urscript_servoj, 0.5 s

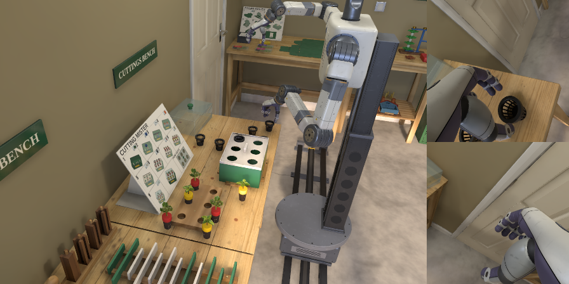R joints 101 85 -96 119 -108 64 -141, 500 -383 1181, 0 0 -100, 100 0 0, 65, tips 15 7 125, 21 87 125, 4 87 125, -12 88 122, -27 88 109. L joints 4 18 -56 118 1 -70 21, 336 -36 883, 1 1 -100, -76 65 0, 58, tips 15 -10 125, 24 -84 125, 6 -83 126, -10 -41 66, -21 -39 60. Torso joints 841. Base. Camera 230 1631 1771, 21 -81 -54, -97 -26 2
servoj([1.7682, 1.4781, -1.6672, 2.0754, -1.8923, 1.1233, -2.4687]) # right
rq_move(82) # right
set_thumb([0.015, 0.007, 0.125]) # right
set_index([0.021, 0.087, 0.125]) # right
set_middle([0.004, 0.087, 0.125]) # right
set_ring([-0.012, 0.088, 0.122]) # right
set_little([-0.027, 0.088, 0.109]) # right
servoj([0.0727, 0.3095, -0.9767, 2.0585, 0.0119, -1.2262, 0.3580]) # left
rq_move(100) # left
set_thumb([0.015, -0.010, 0.125]) # left
set_index([0.024, -0.084, 0.125]) # left
set_middle([0.006, -0.083, 0.126]) # left
set_ring([-0.010, -0.041, 0.066]) # left
set_little([-0.021, -0.039, 0.060]) # left
set_torso([0.841])
set_base([0.000, 0.000, 0.0000])

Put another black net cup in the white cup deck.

set_middle([0.004, 0.088, 0.125]) # right
set_little([-0.028, 0.090, 0.109]) # right
servoj([0.0615, 0.3097, -0.9744, 2.0257, 0.0078, -1.1897, 0.3648]) # left
rq_move(98) # left
set_middle([0.006, -0.084, 0.126]) # left
set_ring([-0.010, -0.041, 0.065]) # left
set_base([0.000, 0.000, 0.0002])
